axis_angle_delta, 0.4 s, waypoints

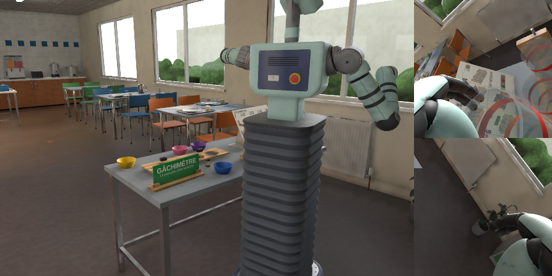R 407 -340 372, 0 1 -100, 100 0 0, 81, tips 13 -23 96, 18 102 96, 3 102 98. L 462 253 409, 1 1 -100, -92 -39 -2, 81, tips 13 12 102, 18 -84 103, 2 -83 104. Base. Camera -1374 -499 621, 79 56 -25, 57 -82 -1

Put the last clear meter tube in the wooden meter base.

right position: 0.0 -0.1 0.0; thumb: 0.0 0.0 0.0; index: 0.0 0.0 0.0; middle: 0.0 0.0 0.1
left position: 0.0 0.0 -10.3; rotation: -0.58 -0.81 -0.09 0.1; gripper: 6.8; thumb: -0.1 -1.2 0.2; index: -0.1 1.2 0.1; middle: 0.1 1.4 0.0
base: 0.0 0.0 0.0
